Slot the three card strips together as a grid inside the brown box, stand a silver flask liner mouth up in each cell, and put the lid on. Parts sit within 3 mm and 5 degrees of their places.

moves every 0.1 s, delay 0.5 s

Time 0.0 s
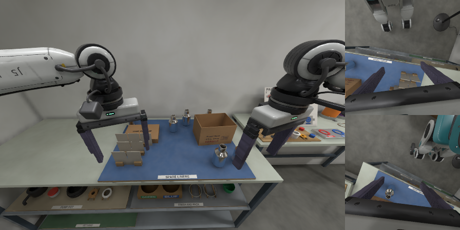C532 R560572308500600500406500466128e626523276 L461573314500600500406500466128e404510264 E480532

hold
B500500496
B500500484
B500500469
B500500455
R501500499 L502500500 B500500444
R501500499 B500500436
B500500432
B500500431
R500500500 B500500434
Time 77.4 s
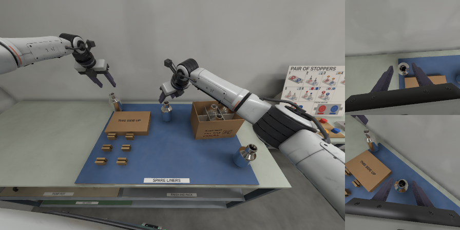C545 R490598382468582547582500557066e561551294 L403589404497591542600500508066e398520301 E509545

hold
R500500500500500500463
hold
hold
hold
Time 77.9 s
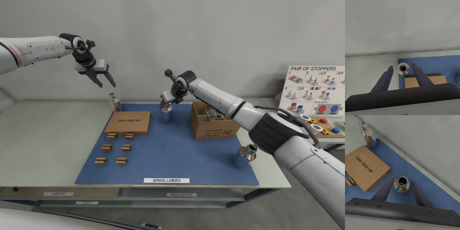C545 R490608382468582547582500557066e560555292 L403589404497591542600500508066e398520301 E509545

hold
hold
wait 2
R502489499500500500490 L500506500
R505477499 L500511500
R513466497500498500500 L500512500
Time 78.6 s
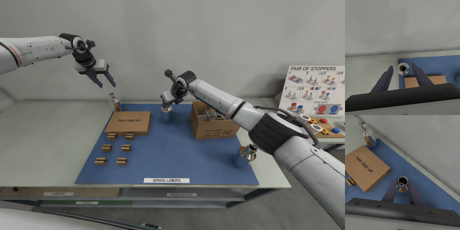C545 R490608382468582547582500557035e560555292 L403589404497591542600500508066e398520301 E509545

R523462495500496500500 L500510500
R528460494500495500500 L500505500
R528460494500495500500
R528460494500495500500
R528461494500496500500
R529461494500496500500 L500500500
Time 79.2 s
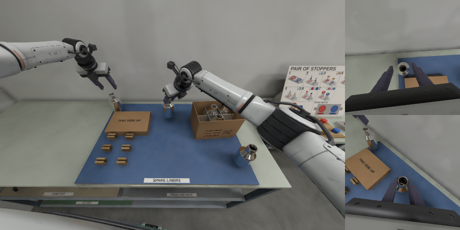C545 R494597381467582547581500558035e564552293 L403594404497591542600500508066e398522301 E509545

R531463493500495500500
R536470492499494500500
R540479491499493500500
R543489491500493500500
R542498491500494500500
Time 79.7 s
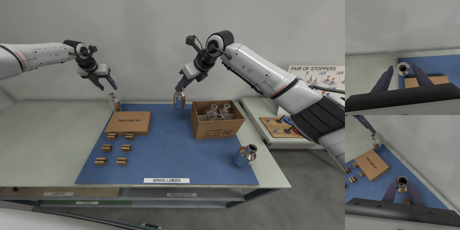C545 R510575377463582544576500565035e578543292 L403594404497591542600500508066e398522301 E509545

R530509494500496500500
R514515497500498500500
R504511499500499500500
hold
hold
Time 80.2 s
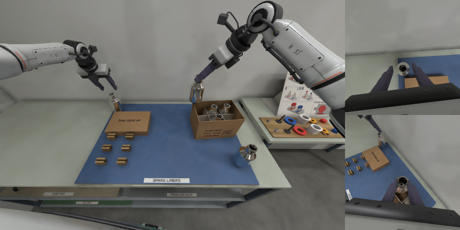C545 R531563373458582539568500574035e591538287 L403594404497591542600500508066e398522301 E509545

hold
hold
R502508499 L500508499
R504516498 L499517498
R504522498 L499523498
R501522500 L500523499
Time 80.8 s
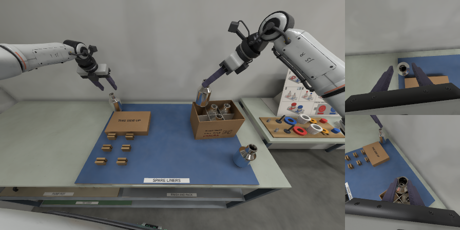C545 R538567371456582537565500576035e597541284 L403594404497591542600500508066e398522301 E509545

R498523502 L500520499
R496522504 L500516500501500500463
R496523503 L500509501
R499525501
R501532499
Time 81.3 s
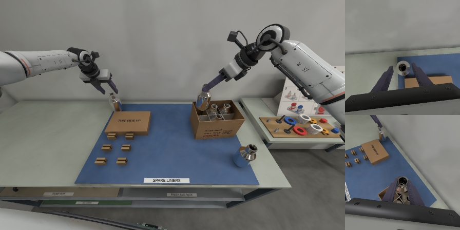C545 R539574371456582537565500576035e599544282 L403602403497591542600500508066e398525301 E509545

R501539499
R501540499
R501535499
R501524499 L500500500500500500492
R500514499
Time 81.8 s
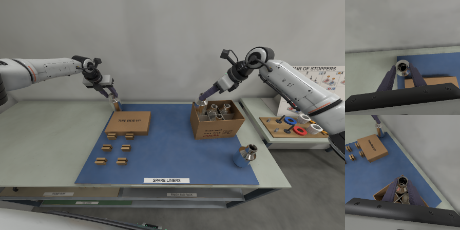C545 R537588372457582537565500576035e598551282 L403608403497590543600500508037e398528302 E509545

hold
R500501500
hold
hold
R500501500500500499510 L500486499
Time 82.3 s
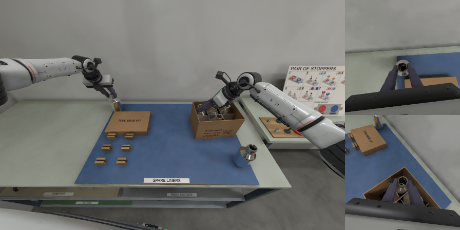C545 R538606371456582537565500576035e599559279 L403608403497590543600500508035e398528302 E509545

R500501500500500499507 L503472499500501500500
R500501500500500500500 L513462496500505500500
L525460491500509500500
L538467487500512500500
R500498500 L548479484499515500500
R500488500 L552486482500517500500
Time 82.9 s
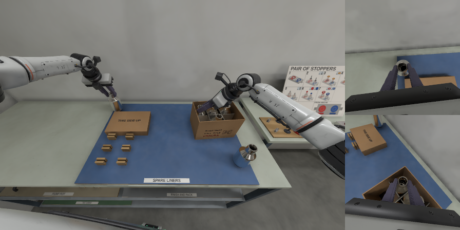C545 R538607371457582537565500576035e599560278 L403604403497590543600500508035e397527301 E509545

R502477498499501500500 L553488482500517499500
R510473486496505498500 L552489481499517499500
R519476474493510496524 L553489481499518500500
R525483466491512495500 L553488481500518500500
R527488463490513495500 L553488481500517499500
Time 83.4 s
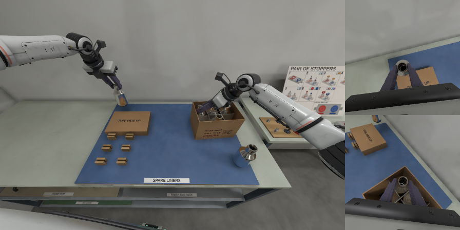C545 R538606371457582537565500576042e599560278 L422587396505591542599501486035e395517297 E509545

R527492462489514495500 L552489481500517499500
R527495462489514495500 L553489481500517500500
R528498461489514495500 L553489481500517500500
R528500461489513495500 L552489481500517500500
R527501461489513495500 L552489480500517499500e521494508
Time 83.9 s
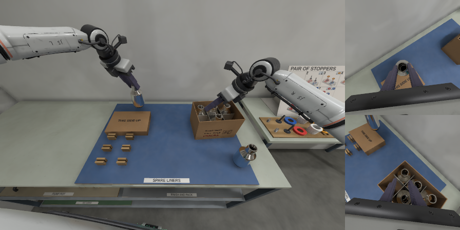C545 R546594359467588534576503565042e606553275 L451581386519591538589501454035e396514298 E509545

R526502461489514495500 L552488481500517499500e524494508
R526502461489514495500 L552487481500517500500e527496509
R527501460489514495500 L551489480500517500500e528498509
R527501461489513495500 L551489480500517499500e530498508
R524502463489512495500 L551488481500517499500
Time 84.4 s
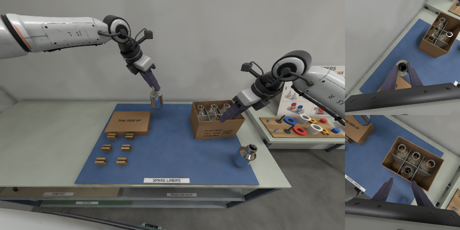C545 R561592338483596523591506542066e616549267 L481575375530591530569501428035e405512302 E509545

R518506473492510496500 L551488480500517500500
R511510484495506498500 L552489480500517500500
R505508492497502499500 L551489481501517500500
L548491482501516499500
L534502486500512499500
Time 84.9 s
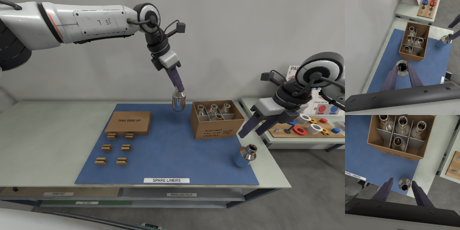C545 R576593317497600507599502516066e623546257 L509568364539591518542500409035e421509307 E509545

L518512492500507499500
L507510498
L501503500500500500500
L500500500
hold
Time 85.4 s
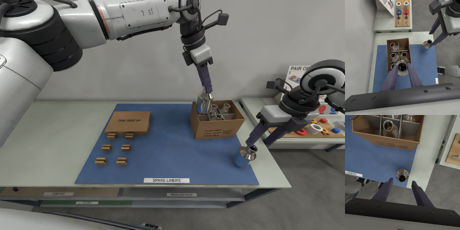C545 R580596310500600500600500508066e625546253 L537563353542591505511500401035e444510309 E509545

R500501500 L500501501
R499508500 L500507502
R500516500 L500515503
R500521501 L500521502
R499522501 L499524500
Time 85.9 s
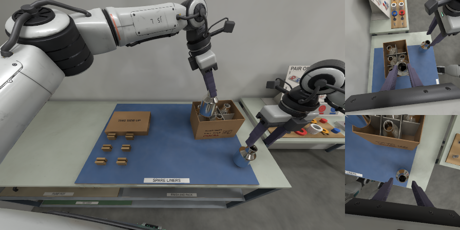C545 R580596310500600500600500508066e625546253 L540567352542591503507500400035e448513309 E509545

R499520500 L498523498
R500516500500500500463 L496523496
R500509500 L497523497
L499525499e498509502
L500532500e500512502
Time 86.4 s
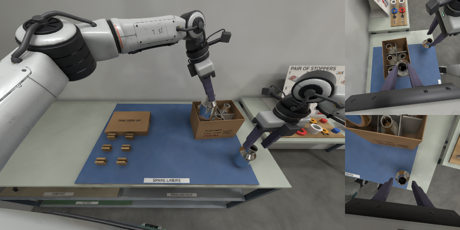C545 R580603311500600500600500508066e625548252 L540574353542590503508500400035e448516310 E509545

L501538500e502519503
L501540500e502519502
L501536501
L500525501
L500513500
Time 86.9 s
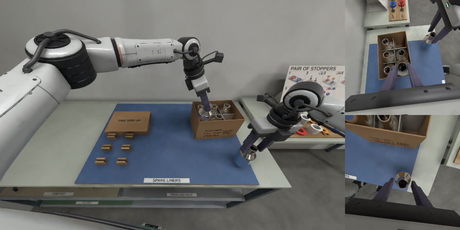C545 R580609311500600500600500508051e625551252 L539588352543590504508500400035e445521312 E509545

R500500500500501500490 L500505500
hold
hold
hold
hold
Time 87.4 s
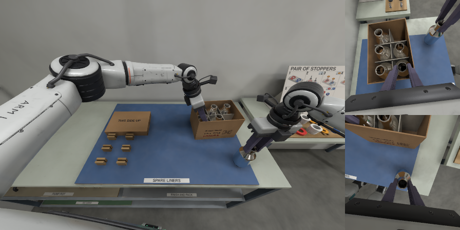C545 R580609311500600500600500508035e625551252 L539606352542590503508500400035e447531313 E509545

R500487503 L500502500500500500510
R500473507 L500502500500500500507
R499463516
R498458525e489477525
R497455530e488467525
R497454530e486460523 L500498500e500500500
R497455530e484457520 L500487500e499493500
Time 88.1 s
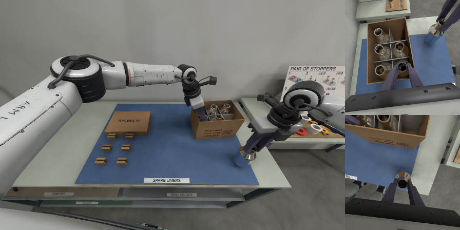C545 R580607311500600500600500507035e625550252 L539607352543590503508500400035e447531313 E509545

R498456531e480459520 L498475500
R498459535e475461520 L488465501499497499500
R497466539e468469524 L476464502497494498524
R496478544e462481527 L465475504496490497500
R497491547 L457491505495488496500
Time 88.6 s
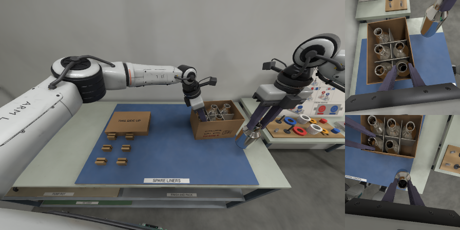C545 R579584324500600499600500507035e619536264 L539607352542590503508500400042e447531313 E509545

R498505536 L452499505494487496500
R498515521 L450500505494486496500
R501514509 L449500505494486496500
L449500505494486496500
R500501500 L449500506494486495500e457503482
